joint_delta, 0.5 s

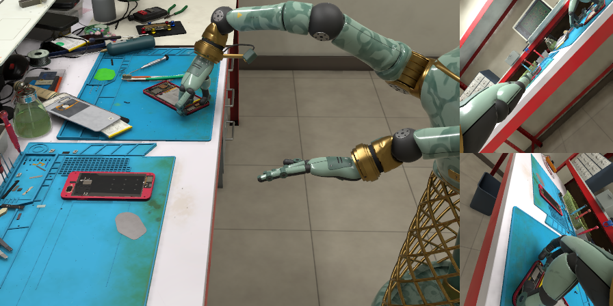R joints 131 21 -65 63 -106 67 88, 421 -479 764, 2 -14 -99, 99 15 0, 27, tips 14 12 90, 13 67 92, 5 37 62. L joints 118 4 63 91 45 30 -91, 467 -126 749, 32 -29 -90, -67 60 -43, 23, tips 47 -87 62, 22 -117 85, 3 -129 86. Torso joints 402. Camera 1129 410 1401, -56 -62 -55, -73 68 -1

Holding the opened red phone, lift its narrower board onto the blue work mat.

R472437500519524453628494t500505500i501496499m500500498 L501500501501500501501501t500500500i501498497m500500500
